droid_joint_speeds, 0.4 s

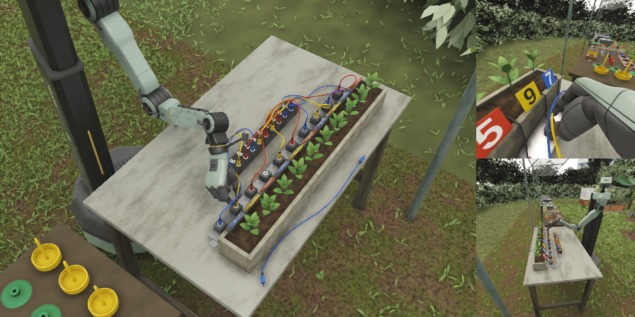R joints 78 34 83 -27 -80 78, 155 -744 887, 25 -44 -87, -87 -49 0, 4, tips 19 39 149, 21 73 150, 9 52 83, -13 49 78. Torso joints 552. Base. Camera -380 -1541 2270, 36 52 -77, 83 -56 0

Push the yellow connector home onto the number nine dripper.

[0.00, 0.00, 0.00, 0.00, 0.00, 0.00, 1.00, -0.001, 0.013, 0.000, 0.000, -0.007, 0.001, -0.002, 0.003, 0.013, 0.000, 0.000, 0.000, 0.000, 0.000, 0.000, 0.000]
